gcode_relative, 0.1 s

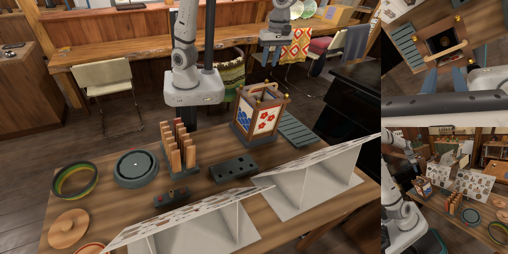R 333 329 374, 0 1 -100, -6 -100 -1, 30. Base. Camera 1044 -35 693, -74 4 -67, 7 100 -2

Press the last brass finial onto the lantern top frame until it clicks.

M2
